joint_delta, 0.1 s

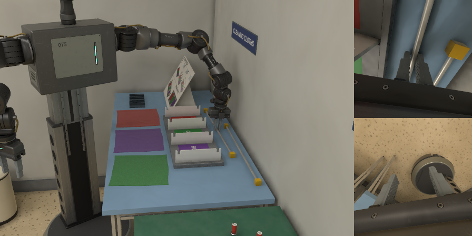R joints 103 56 -125 126 -66 -8 36, 391 -370 974, -1 0 -100, -86 -51 1, 60. L joints 72 80 -123 76 -41 12 65, 287 680 819, -3 -7 -100, 42 90 -8, 12. Torso joints 836. Base. Camera 1580 -492 1662, -75 52 -41, 57 82 1

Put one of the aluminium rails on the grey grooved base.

L499499500499500501500488 B500500500
